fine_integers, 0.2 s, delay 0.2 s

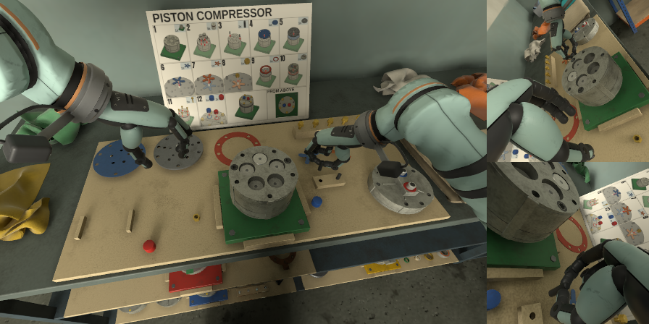R 501 -173 85, 0 0 -100, 60 80 0, 0, tips 14 29 90, 17 45 92, 6 37 53. L 430 114 198, -1 0 -100, -44 90 1, 38, tips 13 -13 105, 18 -64 106, 3 -64 105. Base. Head -1 37. Camera 206 -2 460, 63 -1 -78, -2 -100 0
50068,-17252,8524,9930,29800,44,0,1447,2916,9007,1729,4460,9195,560,3718,5297,43040,11406,19825,7120,-30525,-66,3840,1295,-1348,10472,1765,-6449,10563,333,-6448,10545,0,0,0,-168,6456

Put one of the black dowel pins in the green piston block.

49033,-11725,15476,9934,29819,57,0,1543,3463,8784,1734,3865,8860,562,3726,5297,43048,11428,19815,7120,-30525,-54,3855,1312,-1257,10471,1760,-6524,10558,336,-6452,10541,3,-12,-1,-172,6455
